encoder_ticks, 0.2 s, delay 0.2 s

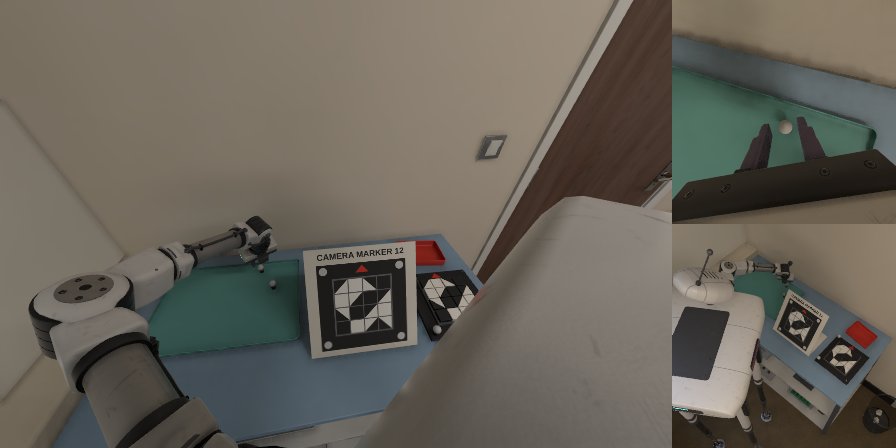R joints -20 99 110 89 -74 -61 -73, 854 -214 66, 42 -3 -91, -6 -100 0, 35. Torso joints 658. Base. Head -40 37. Camera 236 -56 663, 61 -52 -60, -65 -76 0
1824,3171,3296,3057,1202,1353,1217,35,658,0,0,2048,1588,2468

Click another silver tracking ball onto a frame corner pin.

1828,3152,3306,3049,1222,1361,1211,35,658,0,0,2048,1588,2468
